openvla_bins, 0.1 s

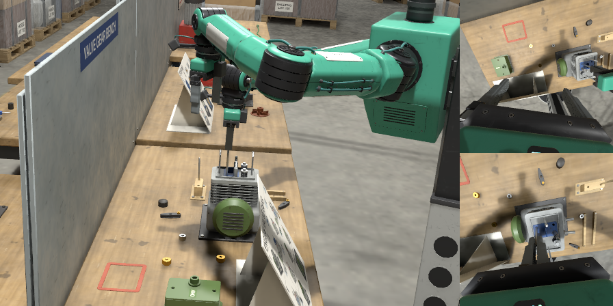R -3 -23 2033, -9 94 33, 1 -33 94, 4. L -62 -127 1741, -6 94 34, 41 -29 87, 110. Base. Camera 933, 6 -94 -34

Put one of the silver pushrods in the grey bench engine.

128 135 131 128 128 128 0 128 128 128 128 128 128 255 128 128 128
